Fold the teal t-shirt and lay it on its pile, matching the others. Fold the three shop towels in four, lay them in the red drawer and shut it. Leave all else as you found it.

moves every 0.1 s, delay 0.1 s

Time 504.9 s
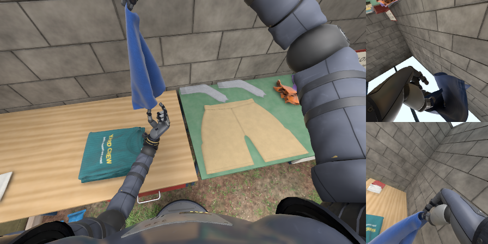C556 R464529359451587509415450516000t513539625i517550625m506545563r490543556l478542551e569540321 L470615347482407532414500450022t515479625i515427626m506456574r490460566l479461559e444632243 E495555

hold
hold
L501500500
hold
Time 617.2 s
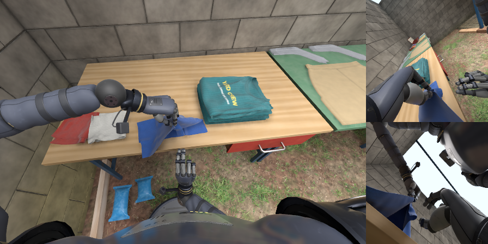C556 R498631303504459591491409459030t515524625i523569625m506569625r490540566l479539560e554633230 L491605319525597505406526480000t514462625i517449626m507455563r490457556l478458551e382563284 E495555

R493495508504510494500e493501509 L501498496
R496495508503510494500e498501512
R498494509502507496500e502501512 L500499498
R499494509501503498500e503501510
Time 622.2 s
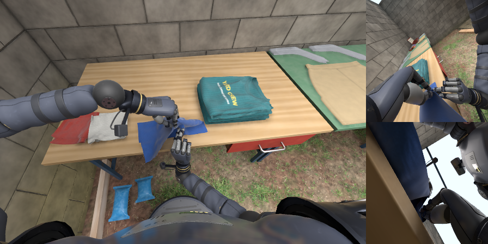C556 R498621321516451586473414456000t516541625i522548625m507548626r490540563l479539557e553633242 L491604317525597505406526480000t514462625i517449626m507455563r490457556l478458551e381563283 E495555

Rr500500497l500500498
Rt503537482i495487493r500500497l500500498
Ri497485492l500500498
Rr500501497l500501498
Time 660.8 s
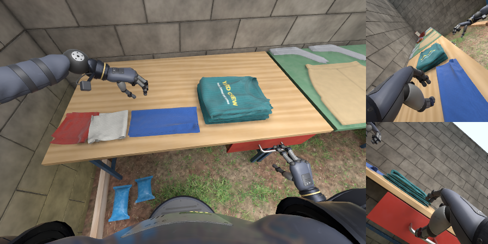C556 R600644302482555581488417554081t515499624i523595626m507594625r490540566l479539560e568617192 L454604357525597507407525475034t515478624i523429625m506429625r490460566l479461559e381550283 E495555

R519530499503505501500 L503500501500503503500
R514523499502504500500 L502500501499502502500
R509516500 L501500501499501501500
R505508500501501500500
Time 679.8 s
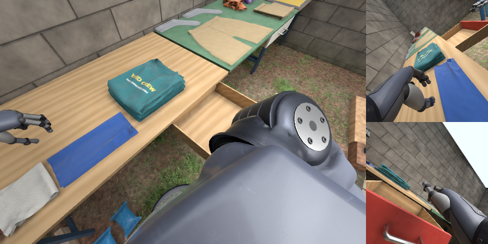C558 R590639314450558565465418546000t564596580i523580605m504584611r487579605l471599605e588588222 L383603300513598517441521422034t515478624i523429625m506429625r490460566l479461559e374547199 E455558

E544497
E577495
E604492
E615491
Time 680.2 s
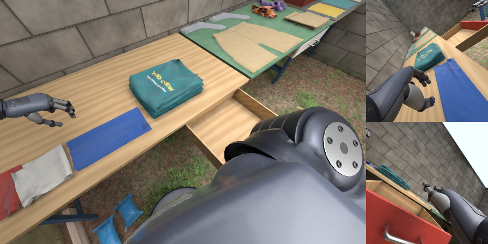C558 R606640293465558574475418552000t564596580i523580605m504584611r487579605l471599605e584588204 L400603322516598514426521436034t515478624i523429625m506429625r490460566l479461559e370547226 E467557

E608492
E583494
E549496
hold
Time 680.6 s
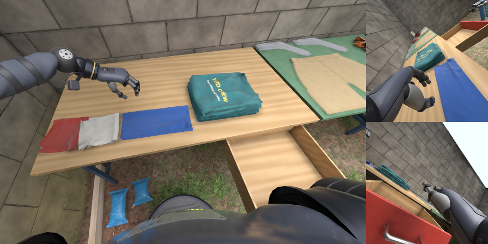C556 R622640242499558582499418558000t564596580i523580605m504584611r487579605l471599605e565589170 L449604356520598505406521474034t515478624i523429625m506429625r490460566l479461559e381548281 E492555

hold
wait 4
Li500499500
Lt500505501i500493502m500497501r500500502
Lt500516502i499481502m499487502r500502516l501502509
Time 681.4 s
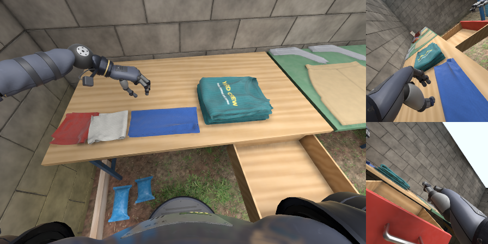C555 R622641236503558582502418558000t564596580i523580605m504584611r487579605l471599605e562589167 L455604358521598504405521479034t515478624i523429625m506429625r490460566l479461559e383548286 E495555

Lt500527500i498476500m499479502r498483545l500497531
Lt500528498i498477498m498475501r497447552l496470547
Lt500519497m498479499r497433534l492442535
Li499491498m499486498r499451509l492441510
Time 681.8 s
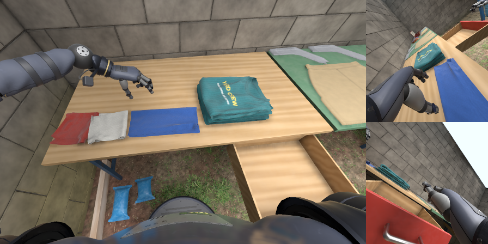C555 R622641236503558582502418558000t564596580i523580605m504584611r487579605l471599605e562589167 L455604358521598504405521479082t515503625i522403626m505408628r488443613l478457593e383548286 E495555

Lr501482499l497469496
Lr501494499l500489495
R500497503 L501501500t500495502i500506501m500505500r500505500l501507503
R499490510498500500500 L503503499500501501500t500489502i500512501m500512500r500511500l501511504
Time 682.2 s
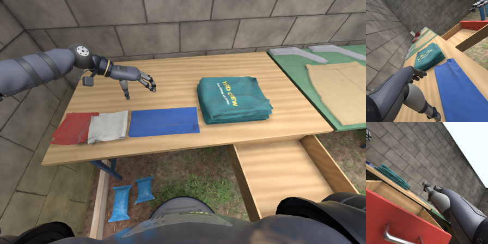C555 R622641236503558582502418558000t564596580i523580605m504584611r487579605l471599605e562589167 L455604358521598504405521479096t515512623i521395625m504394626r488395622l472402606e383548286 E495555

R498482519496499500500 L506505498500501502500t500489501l500511503
R496473529494498501500e492492496 L509508497500501502500t500489500i500507499m500511500r500511500l500508501
R494467537492498501500e489498499 L510510497499501503500i500507499m500511500r500511500l500504500
R493465540492498500500e493500500 L511511497499501503500i500510500m500512500r500511500l500503500
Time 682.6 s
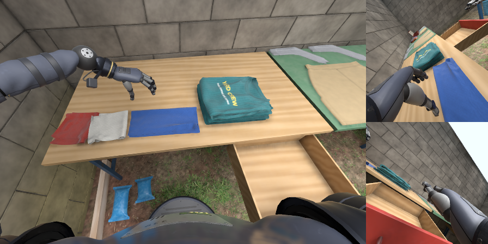C555 R621633244502562578502422562000t564596580i523580605m504584611r487579605l471599605e560586166 L457606357519598504404519480077t515500626i521408626m504407626r488408622l472415609e384548288 E495555

R493467540492498499500e501500500 L511510497500502503500t500497499i500510500m500510500r500504500
R493471540492498500500e509499500 L510511496500502503500t500491500i500504500m500505500r500505500
R492474541493497500500e517501502 L510510496499501502500t500497500i500500499m500501500
R491477542493497500500e524501503 L510511496499501502500t501492499i500505499m500503499
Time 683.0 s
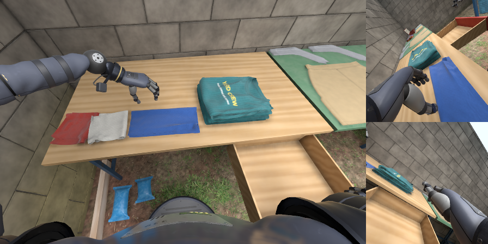C555 R618620261499572569499431572000t564596580i523580605m504584611r487579605l471599605e561585165 L462611355514599503403514482058t515493625i521419626m504419626r488417622l472418609e387548290 E495555

R490481543493498500500e530501505 L510511497500502503500t500498500i500502500m500501500
R489485543493498500500e536500507 L510510497500502503500t500496500
R489489544494497499500e543499511 L509510497500501502500
R488490544494497499500e549497516 L508510497500501502500
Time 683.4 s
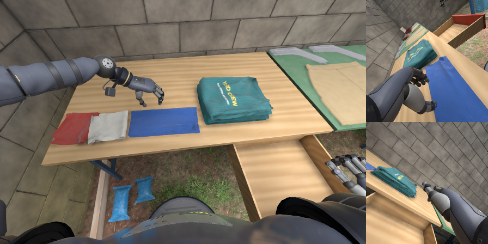C555 R614611280497580560496440580000t564596580i523580605m504584611r487579605l471599605e574585167 L466616354510599502402510484051t515487625i521421625m504421626r488420622l472418609e390548293 E495555

R486491544494497500500e552497522 L508510496500502502500
R485492545495497500500e549507530 L508511497500502502500
R484492545495497499500e540524541 L508511497500501502500
R484492546494497499500e532538551 L508511497499501502500
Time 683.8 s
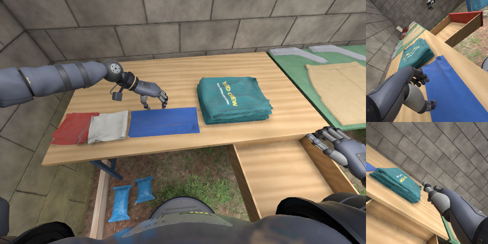C555 R607608299494585553491447584000t564596580i523580605m504584611r487579605l471599605e597585177 L469620352507600501401507487050t515486625i521421625m504420626r488420622l472418609e393549295 E495555

R484493546494497499500e532531557 L507510497499501502500
R483494546494497499500e537515558 L507511497500502502500
R481495547494497499500e539502560 L507511496500502502500
R480495548495497499500e537493562 L507510497500501502500
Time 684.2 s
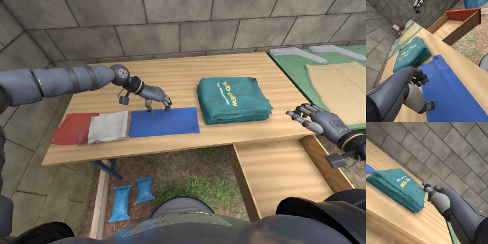C555 R600605319493589544486455588000t564596580i523580605m504584611r487579605l471599605e612597201 L473625351504600501401504489050t515486625i521421625m504420626r488420622l472418609e396550297 E495555

R479496546495497500500 L507509497500501501500
R481498542495497500500 L505509497500501501500
R483498535496498500500 L503508498500501502500
R487499526497499500500 L503506498
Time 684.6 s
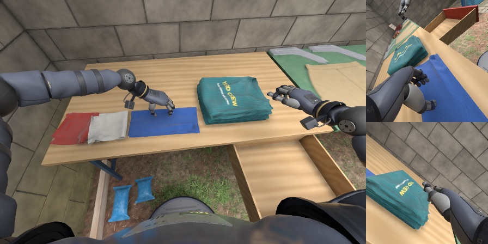C555 R591603339492593536481463591000t564596580i523580605m504584611r487579605l471599605e627591228 L475630350502600500400502490050t515486625i521421625m504420626r488420622l472418609e398551299 E495555

R492500517498499500500 L502503498
R496500507 L501501499500501500500
R498500501
hold
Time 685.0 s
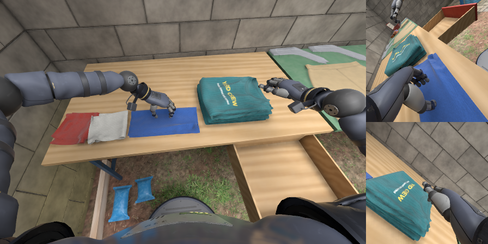C555 R587603347493594533480466592000t564596580i523580605m504584611r487579605l471599605e631584239 L476631349500600500400500491050t515486625i521421625m504420626r488420622l472418609e400552300 E495555

hold
L500502500
L499505500
R500500500 L499507499
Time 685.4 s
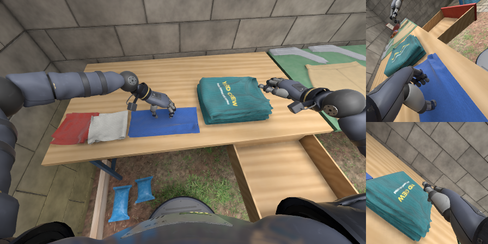C555 R587603348492594533480466592000t564596580i523580605m504584611r487579605l471599605e631585239 L476632349500600500400500492050t515486625i521421625m504420626r488420622l472418609e400552300 E495555

L500509499
L500510500
L500510500
L500509500
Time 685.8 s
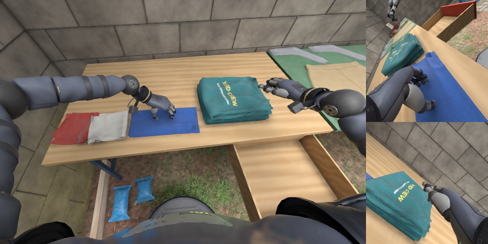C555 R587603348492594533480466592000t564596580i523580605m504584611r487579605l471599605e631585239 L476636349500600500400500492050t515486625i521421625m504420626r488420622l472418609e400555300 E495555

L500508500
L500506499
L500504499
hold
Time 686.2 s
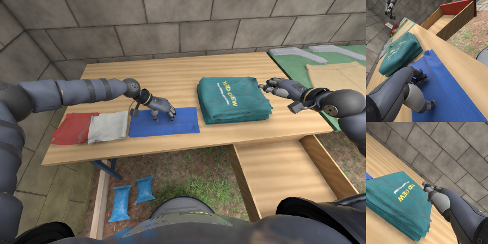C555 R587603348492594533480466592000t564596580i523580605m504584611r487579605l471599605e631585239 L476639349500600500400500492050t515486625i521421625m504420626r488420622l472418609e401557300 E495555

hold
Lt500496500i500504500m500505500r500504500l500503500
Lt500495500i500505500r500505500l500504500
Li500505500m500506500r500506500l500504500
Lt500495500i500505500m500506500r500506500l500504500
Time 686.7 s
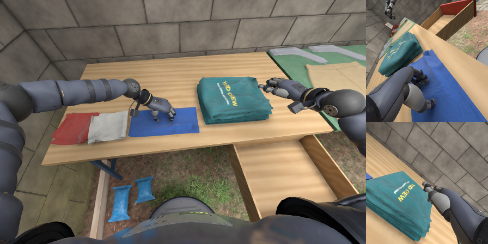C555 R587603348492594533480466592000t564596580i523580605m504584611r487579605l471599605e631585239 L476639349500600500400500492043t515483625i521424625m504424626r488424622l472421609e401558300 E495555

Li500505500m500506500r500506500l500504500
Lt500495500i500505500m500506500r500506500l500504500
Lt500495500i500505500m500506500r500506500l500504500
Lt500494500i500506500m500506500r500506500l500504500
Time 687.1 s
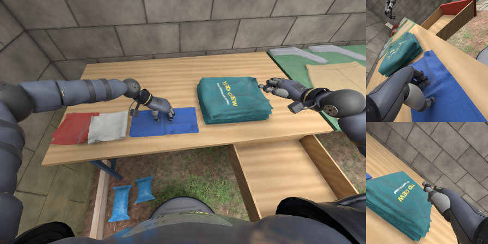C555 R587603348492594533480466592000t564596580i523580605m504584611r487579605l471599605e631585239 L476639349500600500400500492033t515479625i521430626m504431626r488432622l472426609e401558300 E495555

Lt500494500i500506500m500506500r500506500l500505500
R500500500 Lt500493500i500506500m500506500r500506500l500505500
Lt500493499i500506499m500506499r500506499l500505500
Lt500493499i500506499m500507499r500506499l500506500
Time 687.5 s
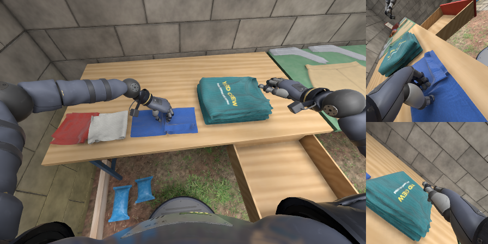C555 R587603348492594533480466592000t564596580i523580605m504584611r487579605l471599605e631585239 L476639349500600500400500492020t515473625i521437626m504438626r488439622l472432609e401557300 E495555

Lt500493500i500506500m500506500r500506500l500506500
Lt500495500m500505500l500506500
Lt500495500i500505500m500505500r500505500l501506500
Lt500494500i500506500m500506500r500505500l501506500
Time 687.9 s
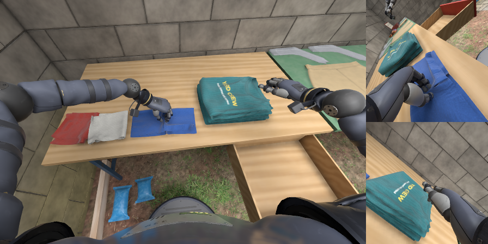C555 R587603348492594533480466592000t564596580i523580605m504584611r487579605l471599605e631585239 L476639349500600500400500492007t515466625i521443626m504445626r488446622l472439610e401558300 E495555

Lt500493500i500506500m500506500r500505500l500506500
L499501500t500492499i500507499m500507499r500505500l500506500
Lt500493498m500503498l500507500
Lt501480494i499511496m500507496
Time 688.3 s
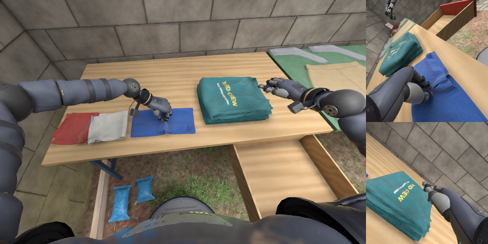C555 R587603348492594533480466592000t564596580i523580605m504584611r487579605l471599605e631585240 L476639349500600501400500492003t515466626i521447627m504449627r488452622l472447610e400557300 E495555

Lt503469487i499517493m501510494
Lt505461482i498520491m501513494
hold
Li494517492
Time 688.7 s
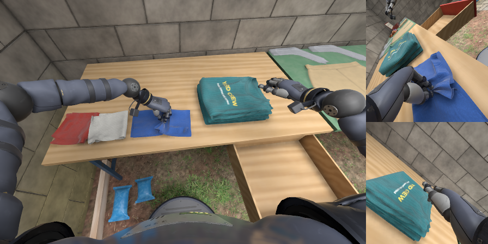C555 R587603348492594533480466592000t564596580i523580605m504584611r487579605l471599605e631585240 L476639349500600501400500492000t515463626i524450626m503449627r488453622l472451610e401557300 E495555

Lt505462481i496519491
Lt505462482
Li498520491
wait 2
Lm503513493
hold
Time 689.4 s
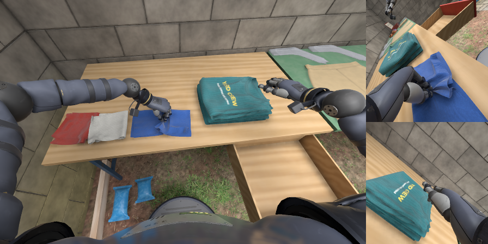C555 R587603348492594533480466592000t564596580i523580605m504584611r487579605l471599605e631585240 L476639349500600500400500492000t514463626i521449626m502449627r488453622l472451610e400557300 E495555

hold
hold
hold
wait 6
L500500500e501496501
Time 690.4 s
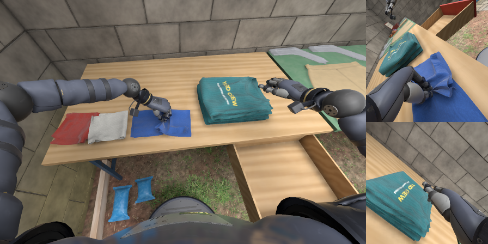C555 R587603348492594533480466592000t564596580i523580605m504584611r487579605l471599605e631585240 L476639349500600500400500492000t514463626i521449626m506449627r488453622l472451610e401557300 E495555

L500497500
L500493501
L500488501
L500486500
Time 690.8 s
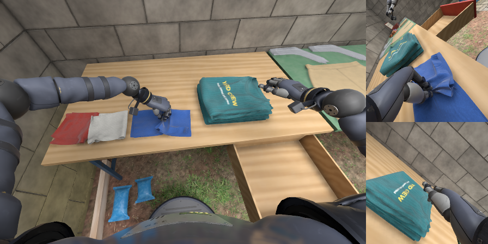C555 R587603347492594533480466592000t564596580i523580605m504584611r487579605l471599605e631585239 L476637349500600500400500492000t514463626i521449626m506449627r488453622l472451610e400555300 E495555

L500487499
L500487500
L500487500
L500487500
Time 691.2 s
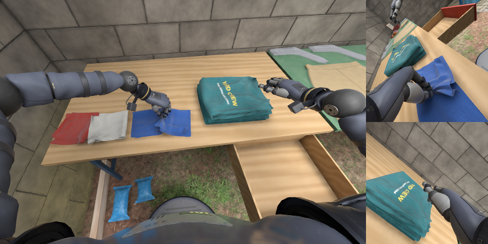C555 R587603348492594533480466592000t564596580i523580605m504584611r487579605l471599605e631585239 L476631349500600501400500492000t514463626i521449626m506449627r488453622l472451610e399552300 E495555

L500488500
L500489500e500492500
L500490500e500492500
L501493500e499494499
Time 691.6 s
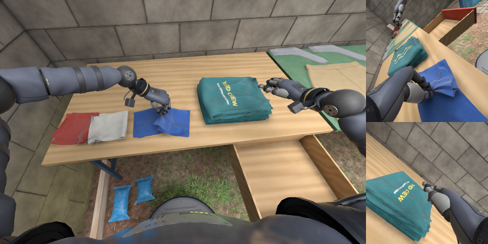C555 R587603348492594533480466592000t564596580i523580605m504584611r487579605l471599605e631585239 L476626349500600500400500492000t514463626i521449626m506449627r488453622l472451610e399549299 E495555

L500495500e499496499
hold
hold
hold
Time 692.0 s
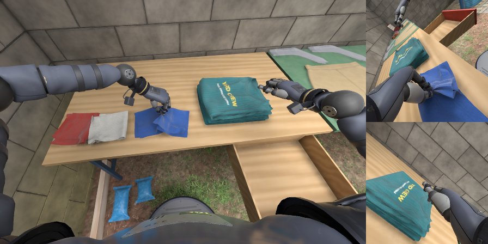C555 R587604348492594533480466592000t564596580i523580605m504584611r487579605l471599605e631585239 L476625349500600500400500492000t514463626i521449626m506449627r488453622l472451610e398548299 E495555

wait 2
L500496500
L500492500
L500488499
L500485499
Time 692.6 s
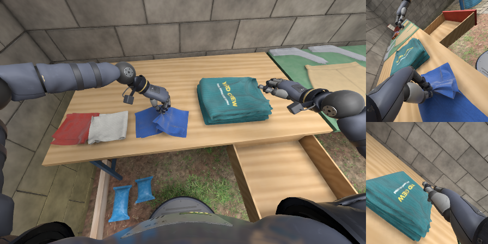C555 R587604348492594533480466592000t564596580i523580605m504584611r487579605l471599605e631585239 L476622349500600500400500492000t514463626i521449626m506449627r488453622l472451610e398547299 E495555

L500483500
L500483500
L500484500
L500484500e500488498
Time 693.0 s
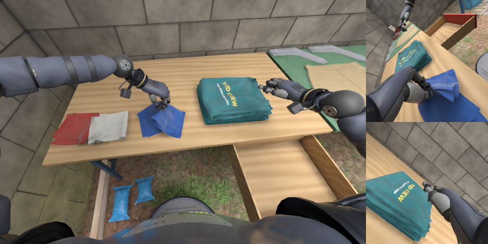C555 R587604348492594533480466592000t564596580i523580605m504584611r487579605l471599605e631585239 L476615349500600501400500492000t514463626i521449626m506449627r488453622l472451610e397544298 E495555

L500484500
L500483500
L500483500
L500483500
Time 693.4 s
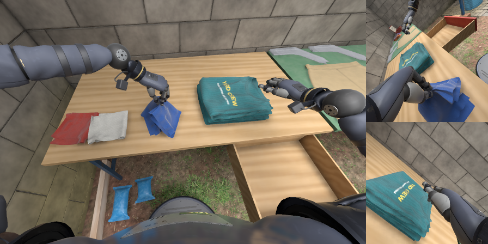C555 R587603348492594533480466592000t564596580i523580605m504584611r487579605l471599605e631585239 L476607349500600501400500492000t514463626i521449626m506449627r488453622l472451610e397539297 E495555

L500484500
L500484500
L500485500
L500487500
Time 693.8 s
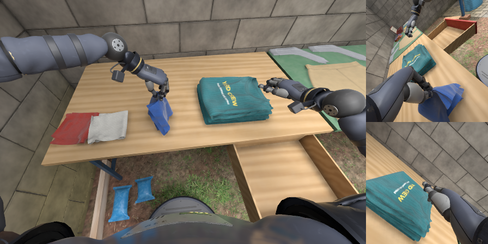C555 R587603348492594533480466592000t564596580i523580605m504584611r487579605l471599605e631585239 L476600349500600501400500492000t514463626i521449626m506449627r488453622l472451610e397536296 E495555

L499491500
L499494500e501493499
L500496500e502494500
Le500500500
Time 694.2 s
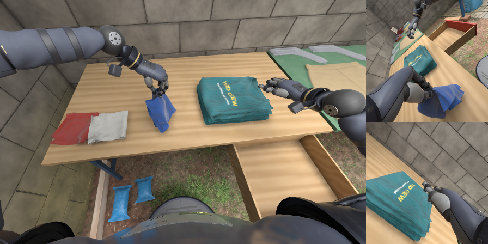C555 R587603348492594533480466592000t564596580i523580605m504584611r487579605l471599605e631585239 L476597349500600500400500492000t514463626i521449626m506449627r488453622l472451610e396533296 E495555

hold
hold
hold
hold
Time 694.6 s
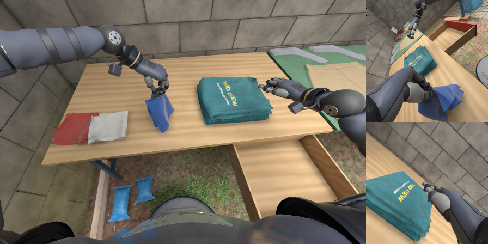C555 R587603348492594533480466592000t564596580i523580605m504584611r487579605l471599605e631585239 L476596349500600500400500492000t514463626i521449626m506449627r488453622l472451610e397534296 E495555

hold
hold
hold
hold
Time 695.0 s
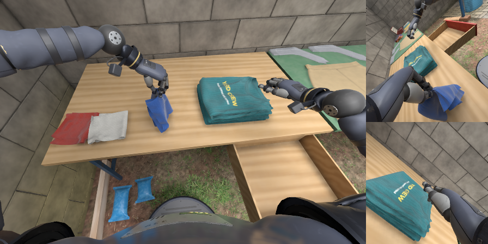C555 R587603348492594533480466592000t564596580i523580605m504584611r487579605l471599605e631585239 L476596349500600500400500492000t514463626i521449626m506449627r488453622l472451610e396534296 E495555

hold
hold
hold
hold
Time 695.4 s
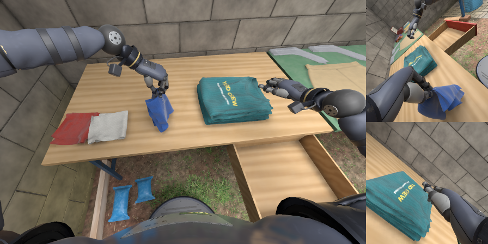C555 R587603348492594533480466592000t564596580i523580605m504584611r487579605l471599605e631585239 L476596349500600500400500492000t514463626i521449626m506449627r488453622l472451610e396534296 E495555

hold
hold
hold
hold
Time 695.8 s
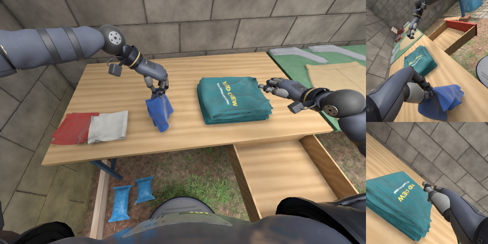C555 R587603348492594533480466592000t564596580i523580605m504584611r487579605l471599605e631585239 L476596349500600500400500492000t514463626i521449626m506449627r488453622l472451610e396534296 E495555

hold
hold
hold
hold
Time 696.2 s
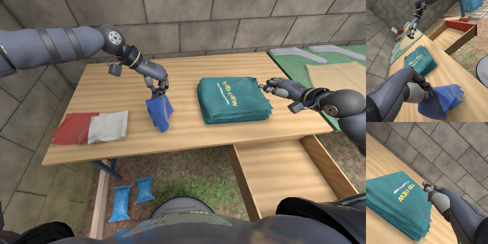C555 R587603348492594533480466592000t564596580i523580605m504584611r487579605l471599605e631585239 L476596349500600500400500492000t514463626i521449626m506449627r488453622l472451610e396534296 E495555

hold
hold
L504500500500500499500
L509500501500500498500
L514499503500500497500
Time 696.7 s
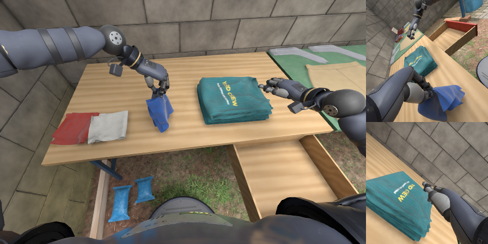C555 R587603348492594533480466592000t564596580i523580605m504584611r487579605l471599605e631585239 L478596349501600500400501492000t514463626i521449626m506449627r488453622l472451610e397534296 E495555

L518499504500499496500
L519499504500499496500e510502507
L519499503500500496500e510500506
L519498503501500496500
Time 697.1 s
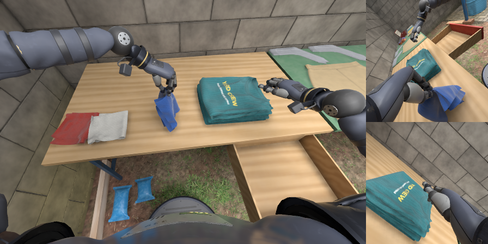C555 R587603348492594533480466592000t564596580i523580605m504584611r487579605l471599605e631585239 L486596351507600500401507491000t514463626i521449626m506449627r488453622l472451610e400535299 E495555

L519499503501500496500
L519499504501500496500
L519499504500500496500
L517498503500499496500
